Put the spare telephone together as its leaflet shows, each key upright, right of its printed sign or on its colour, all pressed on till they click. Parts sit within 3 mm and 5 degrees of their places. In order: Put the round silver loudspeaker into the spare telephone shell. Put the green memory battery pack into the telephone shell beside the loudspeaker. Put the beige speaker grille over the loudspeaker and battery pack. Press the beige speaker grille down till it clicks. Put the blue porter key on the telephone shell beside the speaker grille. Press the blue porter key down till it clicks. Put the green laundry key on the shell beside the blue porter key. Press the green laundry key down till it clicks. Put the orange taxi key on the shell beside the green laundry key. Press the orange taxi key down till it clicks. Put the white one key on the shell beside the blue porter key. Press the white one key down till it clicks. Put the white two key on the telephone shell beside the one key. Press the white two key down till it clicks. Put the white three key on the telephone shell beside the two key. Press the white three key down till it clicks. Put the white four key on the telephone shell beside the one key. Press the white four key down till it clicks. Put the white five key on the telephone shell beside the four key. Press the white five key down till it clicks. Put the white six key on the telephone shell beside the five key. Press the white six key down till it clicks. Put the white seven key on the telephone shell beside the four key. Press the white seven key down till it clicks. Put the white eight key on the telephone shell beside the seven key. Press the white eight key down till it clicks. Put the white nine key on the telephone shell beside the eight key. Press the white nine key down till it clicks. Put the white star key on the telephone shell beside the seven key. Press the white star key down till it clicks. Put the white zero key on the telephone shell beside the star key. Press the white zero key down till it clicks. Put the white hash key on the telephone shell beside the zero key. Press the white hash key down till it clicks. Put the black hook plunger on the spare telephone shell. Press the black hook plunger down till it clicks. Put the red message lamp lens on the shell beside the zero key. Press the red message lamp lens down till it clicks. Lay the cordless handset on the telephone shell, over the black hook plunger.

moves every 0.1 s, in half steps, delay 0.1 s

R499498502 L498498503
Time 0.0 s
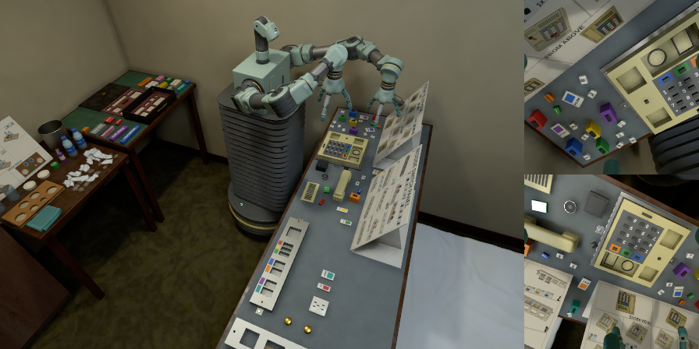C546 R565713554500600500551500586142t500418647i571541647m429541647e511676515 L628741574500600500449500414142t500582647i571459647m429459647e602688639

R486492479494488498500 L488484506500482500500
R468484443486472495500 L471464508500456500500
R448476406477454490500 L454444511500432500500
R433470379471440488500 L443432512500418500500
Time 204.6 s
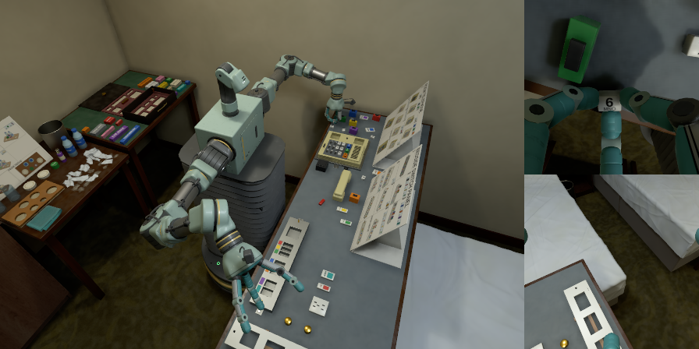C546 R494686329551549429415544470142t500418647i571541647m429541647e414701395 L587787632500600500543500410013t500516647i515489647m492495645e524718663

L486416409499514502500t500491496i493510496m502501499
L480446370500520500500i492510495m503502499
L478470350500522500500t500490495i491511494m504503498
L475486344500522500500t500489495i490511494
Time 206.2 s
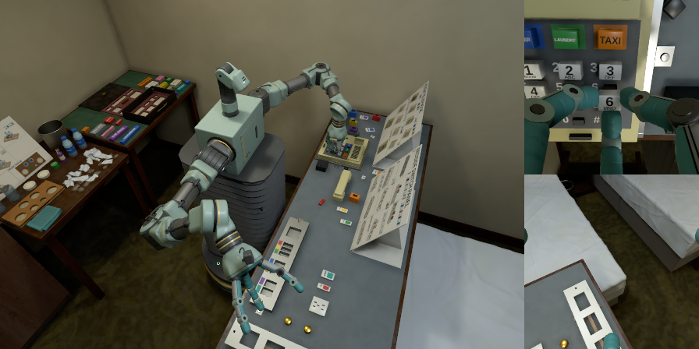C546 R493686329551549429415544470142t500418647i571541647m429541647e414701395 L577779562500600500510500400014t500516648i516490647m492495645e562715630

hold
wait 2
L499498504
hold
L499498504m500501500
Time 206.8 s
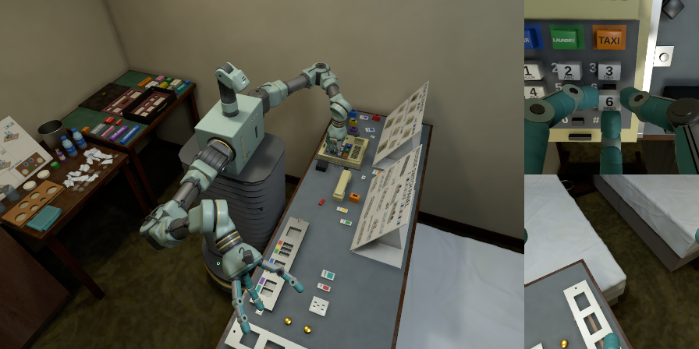C546 R493686329551549429415544470142t500418647i571541647m429541647e414701395 L577779562500600500509500400014t500516648i516490647m492495645e562715630

hold
hold
L499508502
L499516502
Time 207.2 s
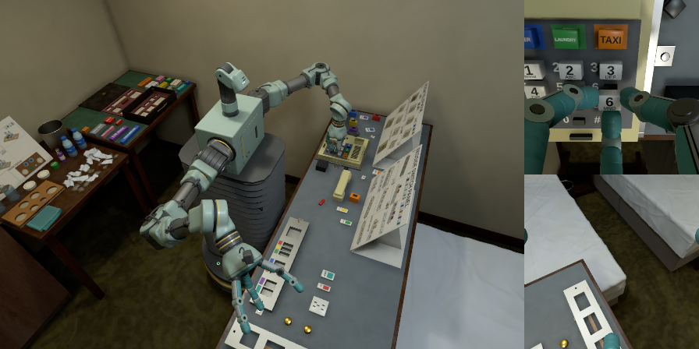C546 R493686329551549429415544470142t500418647i571541647m429541647e414701395 L577779562500600500509500400014t500516648i516489647m491495645e562715631

L499520502t501490496i491511494m501502499
L499516502m502502499
L499514502t501490495
L499510502t501490495
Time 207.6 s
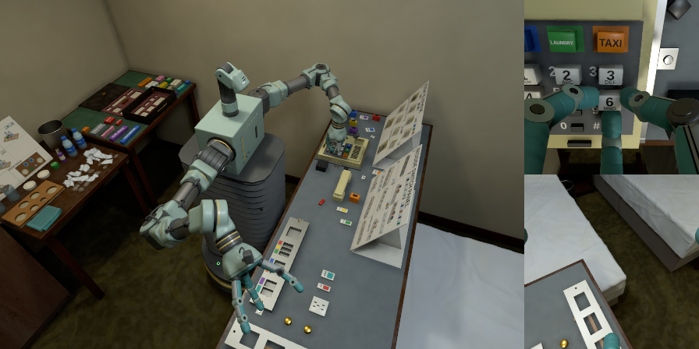C546 R493686329551549429415544470142t500418647i571541647m429541647e414701395 L577782562500600500509500400014t500516648i516490647m491495645e562716630

L498508503
hold
Lt501489495i490511494
Lt501489495
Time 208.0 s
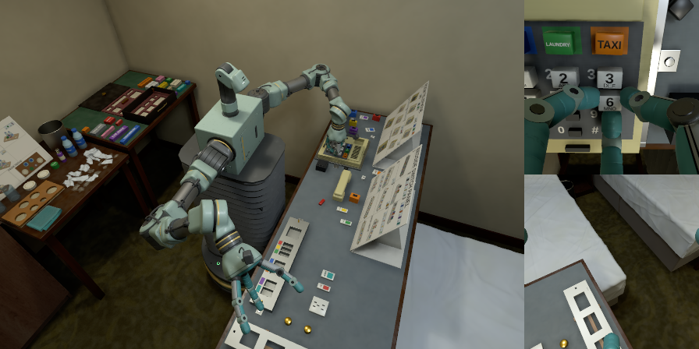C546 R493686329551549429415544470142t500418647i571541647m429541647e414701395 L577783562500600500509500400013t500516647i515490647m491495645e562717630

Lt501489495
Lt501489495
Lt500495498i495506497m501501499
L499500504t500499500i499500500m501500500
Lt500501500i501499500m499499500
Lt500502499i503498500m497498500
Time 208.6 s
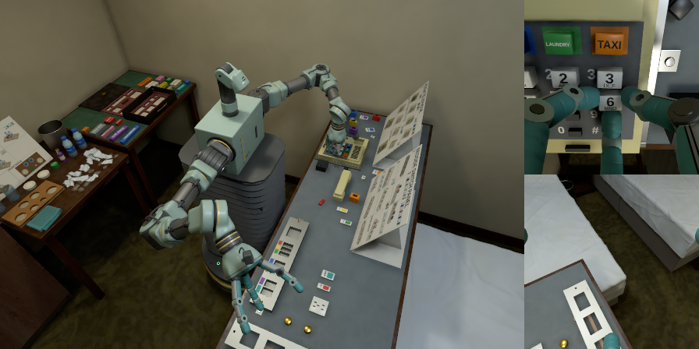C546 R493686329551549429415544470142t500418647i571541647m429541647e414701395 L577783562500600500509500400015t500517648i516490647m491495645e562717630

Lt500503499i504498500m496498500
Lt500506499i507496500m492496500
Li508496501m491495501
Lt500502499i508496501m491494502
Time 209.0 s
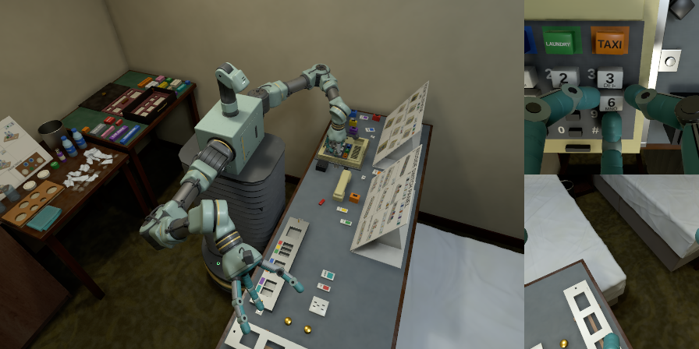C546 R493686329551549429415544470142t500418647i571541647m429541647e414701395 L577783562500600500509500400023t500523647i517490645m486492644e562717630

Li509496502m491494503
Lt500499500i508495502m491495503
L499494504t500499500i507495502m491495503
L499480504m492495503
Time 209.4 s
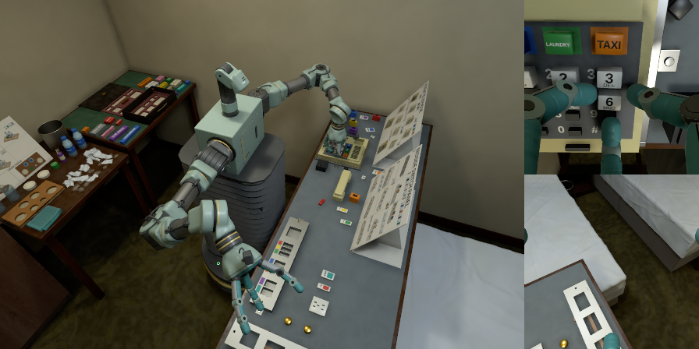C546 R493686329551549429415544470142t500418647i571541647m429541647e414701395 L577782562500600500509500400030t500523647i521489646m481489645e562717630

L499476504i506495502m493496503
L499478502m501501501
Li501498501m504503499
Li495502500m505503499
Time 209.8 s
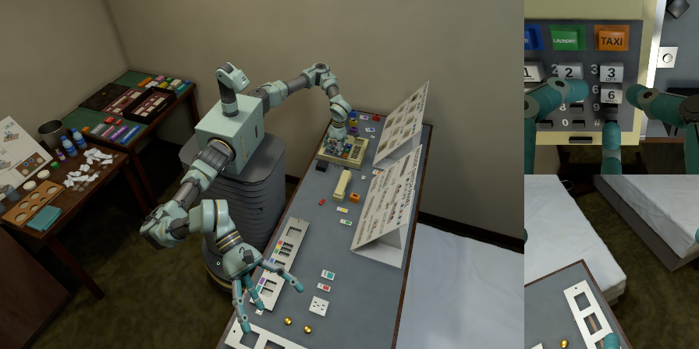C546 R494686329551549429415544470142t500418647i571541647m429541647e414701395 L577780562500600500510500400038t500523646i527485647m476486648e562715631

Li493504499
Li493504499
L500498503t500496500m504502500
Lt500495500i495503500m505503500
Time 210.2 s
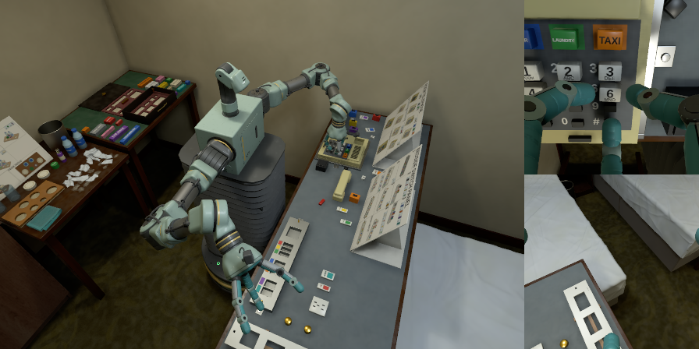C546 R493686329551549429415544470142t500418647i571541647m429541647e414701395 L577779562500600500510500400030t500522646i521488647m480489647e562715631

L503498502t500495500i496503500m505503500
L504498501t500495500i495503500m505503500
L504498501t500495500i495503500m505503500
L504498501t500495500i495503500m505503500
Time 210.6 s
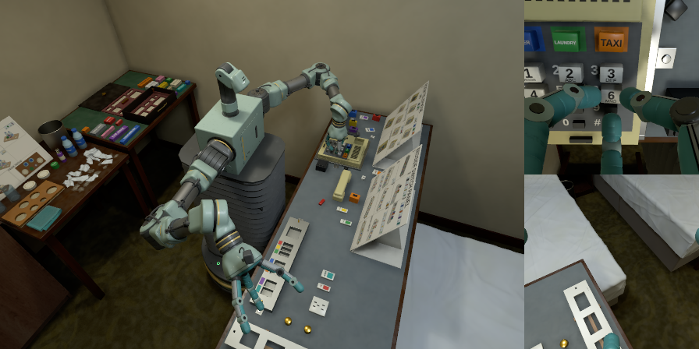C546 R493686329551549429415544470142t500418647i571541647m429541647e414701395 L578779562500600500510500400015t500515647i515491647m487492647e562715630

L506500502t500495500i495503500m505503500
L504504501t500495500i495503499m505503499
L502508501t500495500i495503499m506503499
L499516502t500495500i495503500m505503500
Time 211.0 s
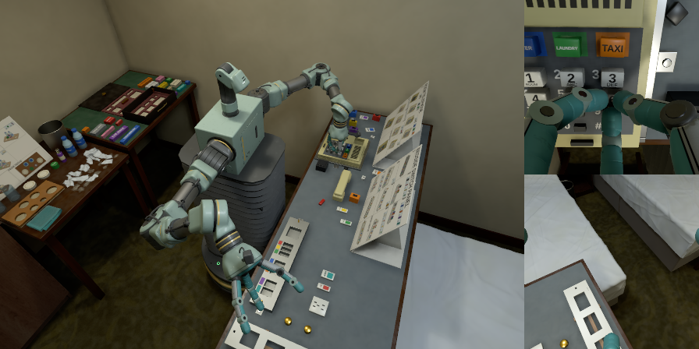C546 R493686329551549429415544470142t500418647i571541647m429541647e414701395 L579780562500600500510500400002t500509647i509495646m493496647e562715630

L498522503t500495500i496502500m504502500
L498522503i496503500
L499518504t500496498i495503497m505504497
L499490504t500493496i491506495m509507495
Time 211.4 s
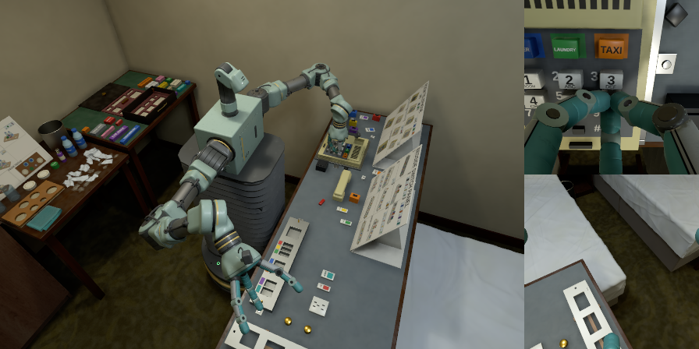C546 R493686329551549429415544470142t500418647i571541647m429541647e414701395 L579780562501600500510500400000t500507648i508495648m494495647e562716630

L499462504t500490495i488507493m512508493
L500456503
L496462502
Lt500491495
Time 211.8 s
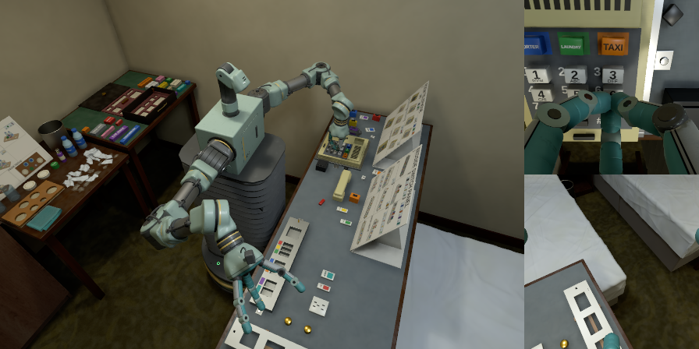C546 R494686329551549429415544470142t500418647i571541647m429541647e414701395 L579776562500600500509500400000t500506647i507496647m495496647e562713630

hold
hold
hold
L522484484500524500500t500494496i492505495m508506494
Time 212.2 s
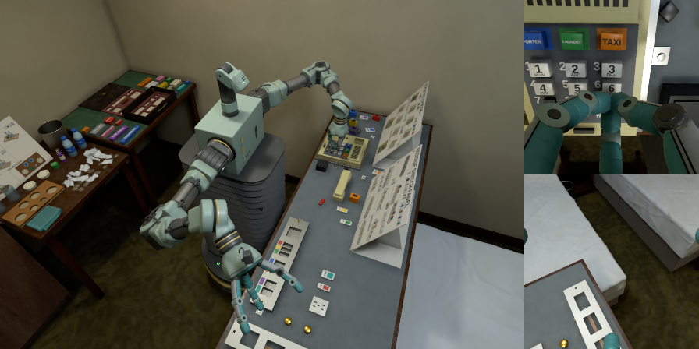C546 R493686329551549429415544470142t500418647i571541647m429541647e414701395 L578775562500600500510500400000t500506647i507496647m495496647e562713630

L544468465500548500500t500507499i504498498m496499498
L567464448500568500500t500521500i517490500m482490500
L581472439500576500500t500525500i521487500m478487500
L592482434498580499500m481489501
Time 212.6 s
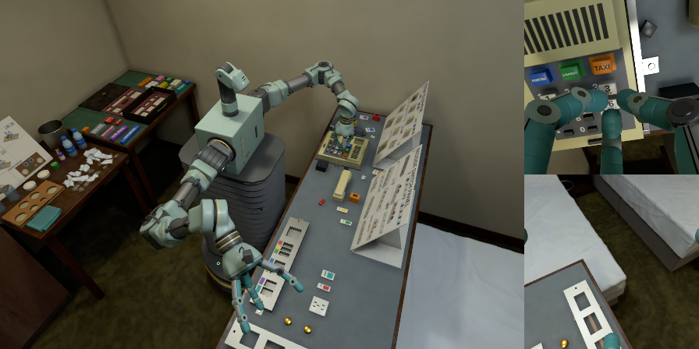C546 R493686329551549429415544470142t500418647i571541647m429541647e414701395 L588770555499600500478500402028t500524647i519489646m482489647e567709622

L597490435498580499500
L598492436498580499500i504498500
L594494438498580499500
L589494442498576499500
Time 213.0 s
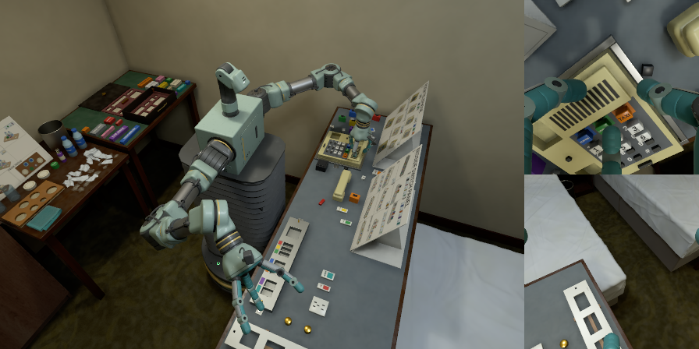C546 R493686329551549429415544470142t500418647i571541647m429541647e414701395 L604769544499600500438499422049t500533647i528484646m472483647e573706607

L583496447500566497500
L579496455500546497500
L576496462500526497500
L569498475
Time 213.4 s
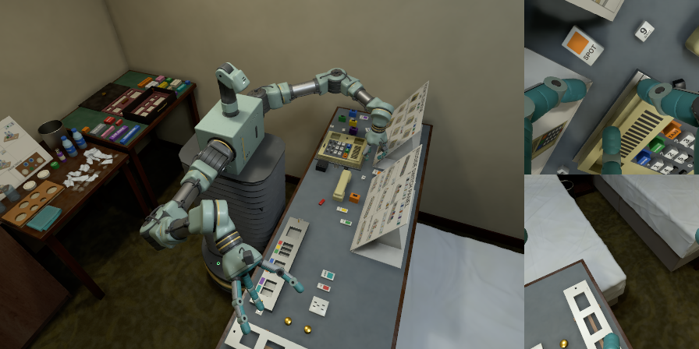C546 R493686329551549429415544470142t500418647i571541647m429541647e414701395 L617769535500600500417500444049t500533647i528484646m471483647e576705592

L559498485
L545498497
L534498505
hold
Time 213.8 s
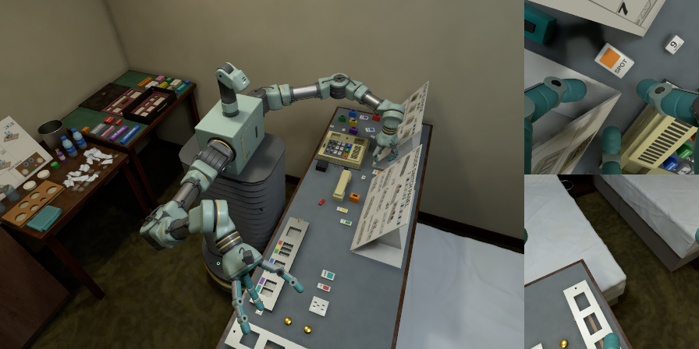C546 R493686329551549429415544470142t500418647i571541647m429541647e414701395 L626769533500600500416500445049t500533647i528484646m471483647e577705584

L510498507
hold
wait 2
L499498514
L502498527
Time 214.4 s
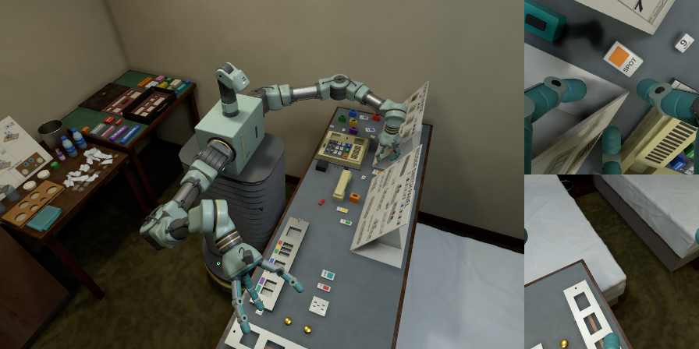C546 R493686329551549429415544470142t500418647i571541647m429541647e414701395 L628769534500600500416500445049t500533647i528484646m471483647e577705583

L506496535
L510496537
L511498536
L512498534
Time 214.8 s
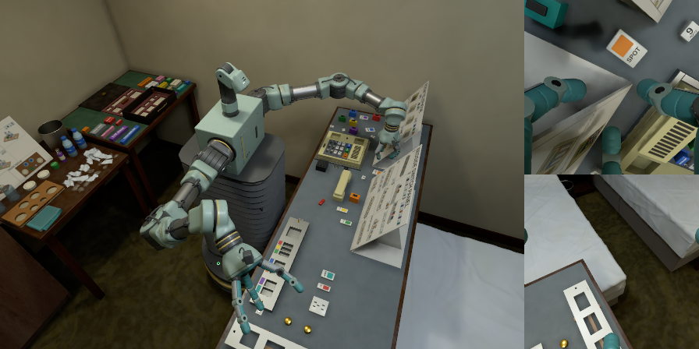C546 R493686329551549429415544470142t500418647i571541647m429541647e414701395 L629769539500600500416500445049t500533647i528484646m471483647e576705587

L514498535
L514498535
L512498531
L510498527
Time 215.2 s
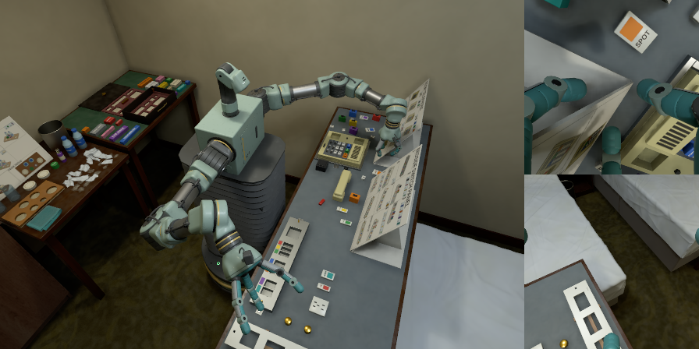C546 R493686329551549429415544470142t500418647i571541647m429541647e414701395 L631769544500600500416500445049t500533647i528484646m471483647e576705589

L506498519
Li500499501
hold
L500498507
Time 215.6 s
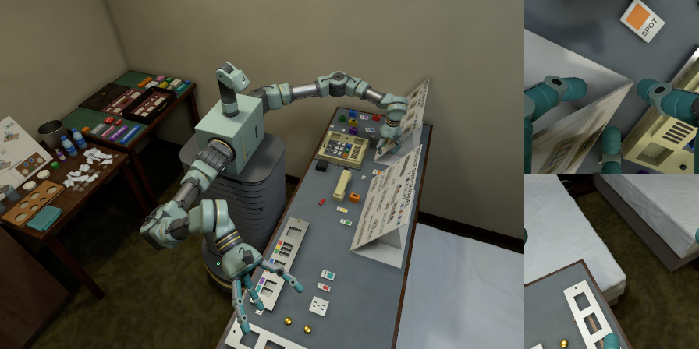C546 R493686329551549429415544470142t500418647i571541647m429541647e414701395 L632769546500600500416501445050t500533647i529484647m471483647e576705590

hold
Li499498500
hold
L495498496499498502500i499498499
L489498482
L483498460499502502500i499498499
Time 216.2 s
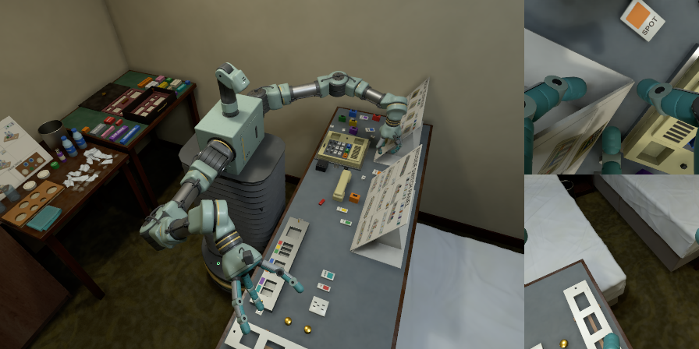C546 R493686329551549429415544470142t500418647i571541647m429541647e414701395 L632769546500600501416501445049t500533647i528484647m471483647e576705589

L479498439499508502500i500499500
L481498426500516500500i501501500
L487498420500522500500
L493498427500524500500
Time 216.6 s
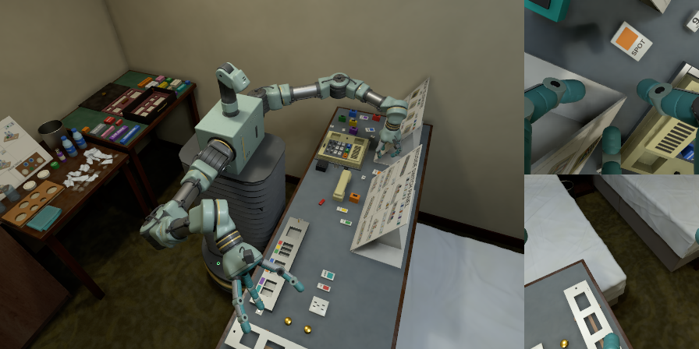C546 R494686329551549429415544470142t500418647i571541647m429541647e414701395 L630769538500600500414500448050t500533647i528483646m471483647e577705584

L493498440500520500500
L492498454498514499500
L488498463498508499500
L487498468
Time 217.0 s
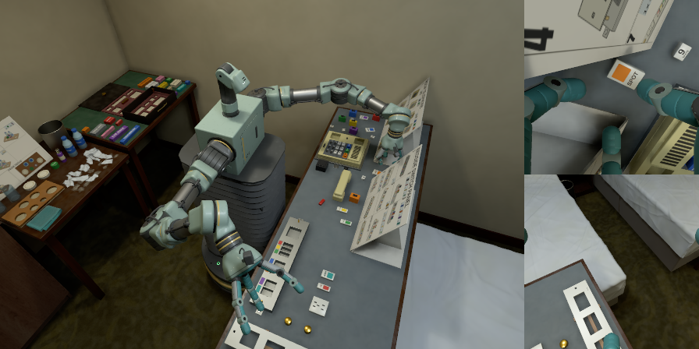C546 R493686328551549429415544470142t500418647i571541647m429541647e414701395 L629769526500600501409500459050t500533647i529484646m471483647e577705574

L484498468
L483498470
L483498470
L481498468
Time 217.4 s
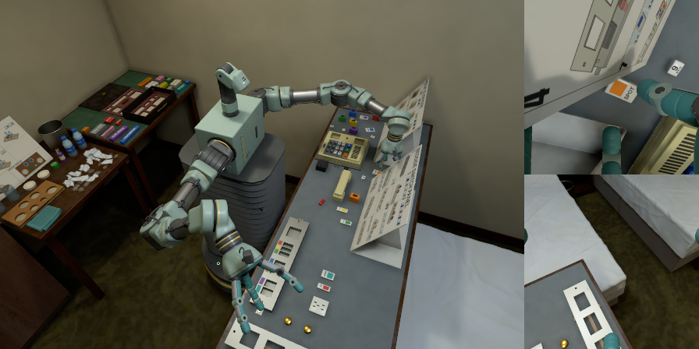C546 R493686329551549429415544470142t500418647i571541647m429541647e414701395 L626769520500600500408500460050t500533647i529483646m471483647e576706570

L482498471
L484496475
L486496479
L491496486
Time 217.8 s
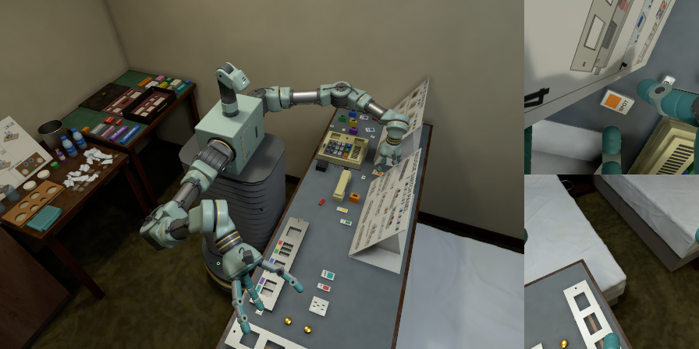C546 R493686329551549429415544470142t500418647i571541647m429541647e414701395 L624769516500600500408500460050t500533647i529483646m471483647e576706568

L493496492
L498496506i500500501
L501498526
L499498544500494500500
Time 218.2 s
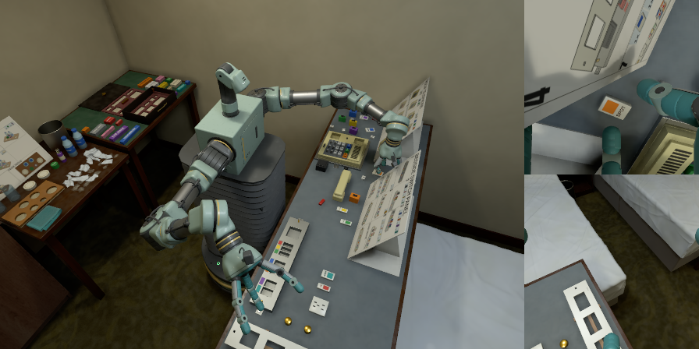C546 R493686329551549429415544470142t500418647i571541647m429541647e414701395 L623769514500600500408500460050t500533647i529483647m471483647e576705567

L493502562500484500500
L482504574500470500500i500500499
L469510584500452500500
L461512581500440500500
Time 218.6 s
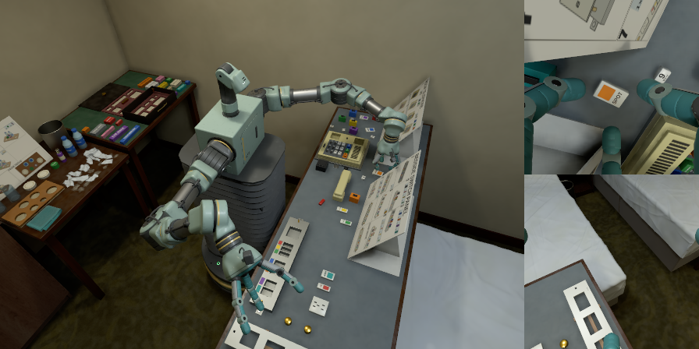C546 R493686329551549429415544470142t500418647i571541647m429541647e414701395 L622769523500600500413500451050t500533647i528483647m471483647e577705580

L460514570500432500500
L466512555500434500500
L471512541499440502500
L481508528499456502500
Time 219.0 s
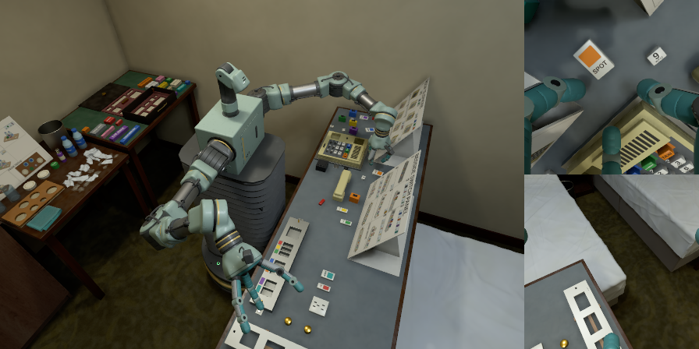C546 R493686329551549429415544470142t500418647i571541647m429541647e414701395 L616772534500600500436500423050t500533647i529483646m471483647e576706593

L490504517500474500500
L494500508
hold
hold
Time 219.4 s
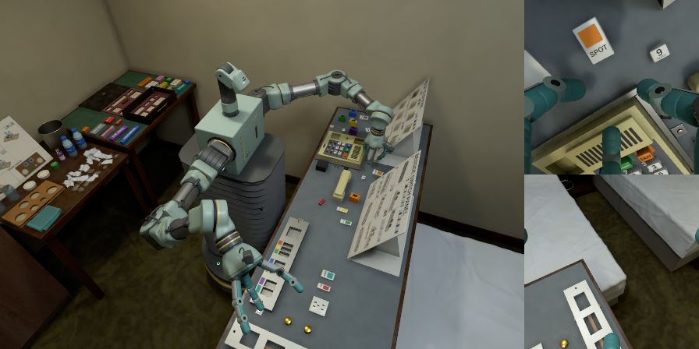C546 R493686329551549429415544470142t500418647i571541647m429541647e414701395 L615773537500600500449500414050t500533647i529483646m471483647e576707596

hold
L499498504
hold
L500498507 B500500498
L497498510500498500500 B500500497
L498498513 B500500496
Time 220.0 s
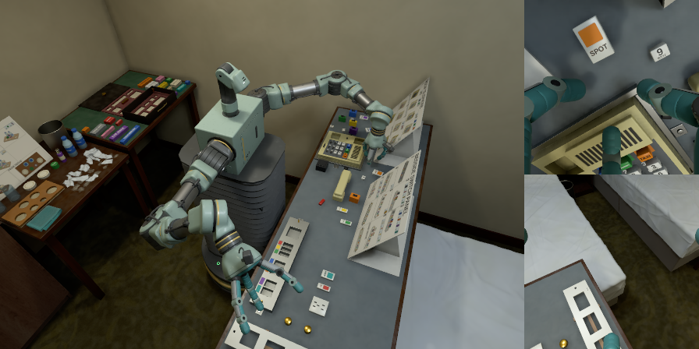C546 R493686328550549429415544470142t500418647i571541647m429541647e413701395 L615773537500600500449500414050t500533647i529483646m471483647e576707596

L498498516 B500500495
L498498519500498500500 B500500493
L498496523500496500500 B500500492
L498496526 B500500492
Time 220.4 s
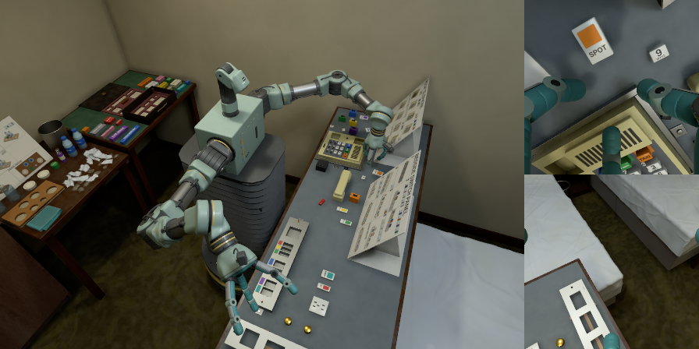C546 R489686328549549428415544472142t500418647i571541647m429541647e411701396 L614773536500600500448500414050t500533647i529483646m471483647e576707596

L500498530499494502500 B500500491
L500498533499494502500 B500500489
L498498536500494500500 B500500488
L498498539500494500500 B500500487
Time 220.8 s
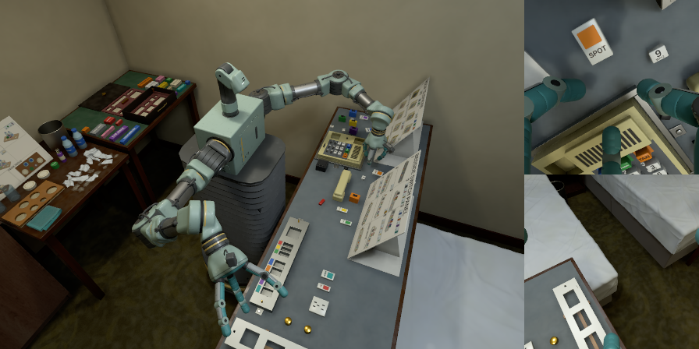C546 R482686327547549426414544474142t500418647i571541647m429541647e407701397 L615773536500600500449500414050t500533647i529483646m471483647e578707596

L497498540500494500500 B500500486
L498498546500492500500 B500500485
L497498548500492500500 B500500484
L497498550500490500500 B500500483
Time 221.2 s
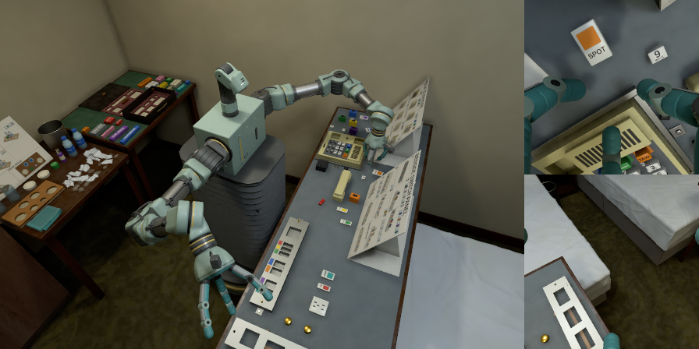C546 R475686326544549425413544477142t500418647i571541647m429541647e402701399 L614773536500600500448500414050t500533647i529483646m471483647e579707596

L499498552500490500500 B500500483
L498498556500490500500 B500500482
L497498558500490500500 B500500481
L495498559500490500500 B500500480
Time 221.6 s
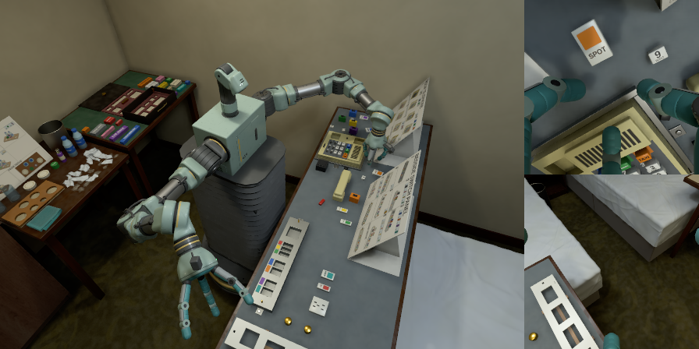C546 R464686325540549422412544482142t500418647i571541647m429541647e396701402 L615773536500600500449500414050t500533647i529483646m471483647e580707597

L497498560500490500500 B500499479
L497498563500490500500 B500499478
L499498564500490500500 B500500478
L498498566500488500500 B500500477
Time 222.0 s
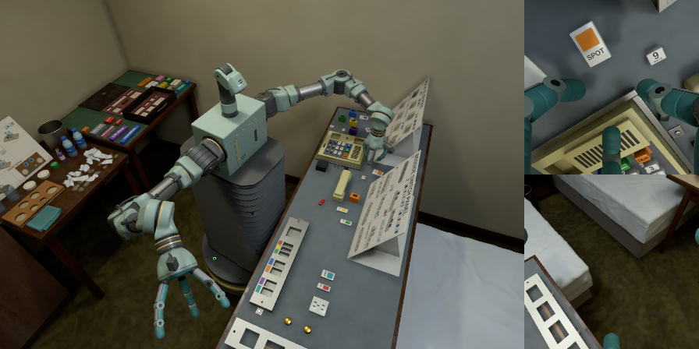C546 R449686325534549420411544488142t500418647i571541647m429541647e385701406 L614773535500600500448500415050t500533647i529483646m471483647e582708598

L497498570500488500500 B500500477
L497498570500488500500 B500500476
L496498572500488500500 B500500476
L497498573500488500500 B500500475
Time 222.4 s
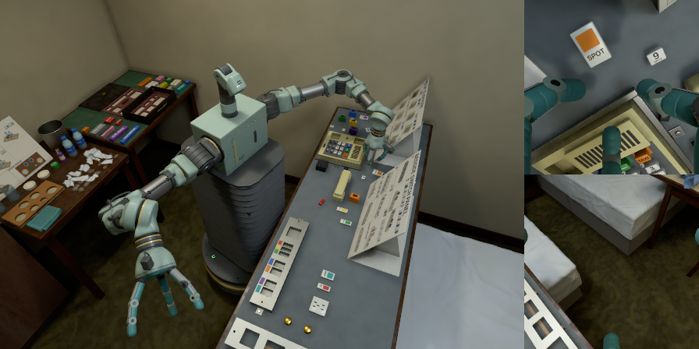C546 R436686326529549418410544494142t500418647i571541647m429541647e379701410 L614773535500600500448500415050t500533647i529483646m471483647e583708598

L497498573500486500500 B500500475
L497498573500486500500 B500500475
L497498573500486500500 B500500475
L496498575500488500500 B500500475
